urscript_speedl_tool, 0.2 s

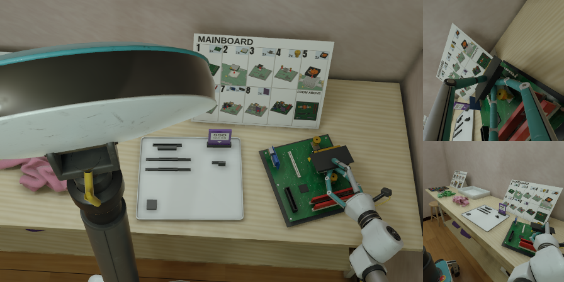R 406 1389 680, -26 35 90, 10 94 -34, 13, tips 0 -24 200, 5 4 200, -6 4 200. Base. Camera 1472, 3 88 48, 100 -3 0

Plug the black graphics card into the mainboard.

speedl(in_tool([0.000, 0.000, 0.000, 0.00, 0.00, 0.00]), a=5)
rq_move(225)
set_thumb([0.000, 0.118, -0.044])
set_index([-0.133, -0.078, -0.083])
set_middle([0.133, -0.076, -0.083])
set_base([0.000, 0.000, 0.00])
